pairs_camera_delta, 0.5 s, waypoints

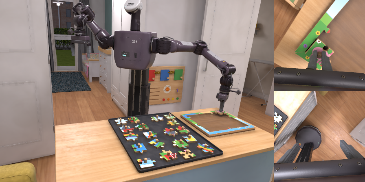R -365 -237 1323, -5 96 28, -93 -14 33, 110. L 592 131 1423, -5 96 28, -56 20 -81, 11. Base. Camera 547, 5 -96 -28

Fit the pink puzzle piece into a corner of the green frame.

R: position x=+0 y=+0 z=+0 rotation rx=-0.1 ry=+0.0 rz=+0.0 | L: position x=+0 y=+12 z=+4 rotation rx=+0.0 ry=+0.0 rz=+0.0 grip=-11
